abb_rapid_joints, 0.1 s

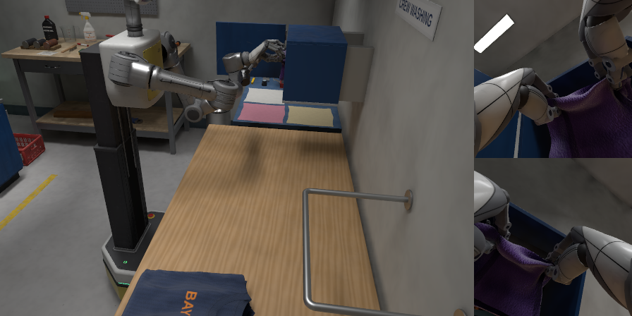R joints 78 6 -78 87 -32 -96 98, 664 203 1293, 94 8 -34, 35 -8 93, 4, tips 16 34 134, 26 54 136, 2 55 137, -11 47 129. L joints 16 7 7 117 -23 -7 36, 663 327 1290, 100 -3 -1, -1 -11 -99, 4, tips 16 -36 134, 27 -56 136, 8 -58 137, -11 -52 132. Torso joints 826. Base. Camera 715 -1504 1749, -13 85 -51, 99 15 1
T_ROB_R: MoveAbsJ [77.7,5.8,-78.3,87.5,-31.6,-96.1,98.4], vmax, fine, tool0;
T_ROB_R: g_MoveTo 4.4;
T_ROB_R: Set_thumb [15.8,33.7,133.8];
T_ROB_R: Set_index [25.7,53.8,135.6];
T_ROB_R: Set_middle [1.6,54.7,137.1];
T_ROB_R: Set_ring [-11.0,46.5,128.8];
T_ROB_L: MoveAbsJ [16.3,7.0,6.7,116.8,-23.4,-7.2,35.8], vmax, fine, tool0;
T_ROB_L: g_MoveTo 4.4;
T_ROB_L: Set_thumb [16.3,-36.5,133.9];
T_ROB_L: Set_index [27.1,-55.9,136.3];
T_ROB_L: Set_middle [8.2,-58.2,137.4];
T_ROB_L: Set_ring [-11.3,-52.4,131.7];
Set_torso [825.6];
Set_base [0.0,0.0,0.0];

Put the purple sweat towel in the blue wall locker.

T_ROB_R: MoveAbsJ [77.6,5.8,-77.6,86.8,-30.5,-95.2,98.3], vmax, fine, tool0;
T_ROB_R: g_MoveTo 0.0;
T_ROB_R: Set_thumb [20.0,68.0,119.7];
T_ROB_R: Set_index [19.3,33.5,125.7];
T_ROB_R: Set_middle [5.5,42.0,129.4];
T_ROB_R: Set_ring [-10.7,46.8,129.3];
T_ROB_L: MoveAbsJ [17.1,7.0,7.0,115.7,-23.3,-6.7,35.6], vmax, fine, tool0;
T_ROB_L: g_MoveTo 0.0;
T_ROB_L: Set_thumb [20.0,-70.2,118.4];
T_ROB_L: Set_index [19.5,-33.5,126.2];
T_ROB_L: Set_middle [5.8,-43.8,129.8];
T_ROB_L: Set_ring [-11.3,-51.8,131.1];
Set_base [0.0,-0.1,0.0];
